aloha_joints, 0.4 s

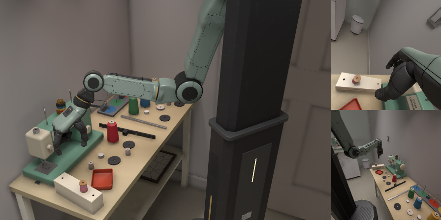R joints -67 9 94 18 -71 -29, 224 528 234, -1 0 -100, -8 100 0, 50, tips 20 8 149, 20 102 149, 8 52 90, -13 48 80. Torso joints 841. Base. Camera -918 764 1102, 74 -41 -54, -48 -88 0
[-1.164, 0.160, 1.646, 0.313, -1.235, -0.505, 0.43, 0.020, 0.008, 0.149, 0.020, 0.102, 0.149, 0.008, 0.052, 0.090, -0.013, 0.048, 0.080, 0.841, 0.000, 0.000, 0.000]

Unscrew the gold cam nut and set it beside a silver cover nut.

[-1.203, 0.136, 1.838, -0.026, -1.333, 0.038, 0.25, 0.022, 0.022, 0.129, 0.022, 0.085, 0.130, 0.008, 0.052, 0.090, -0.013, 0.049, 0.079, 0.841, 0.000, 0.000, 0.000]
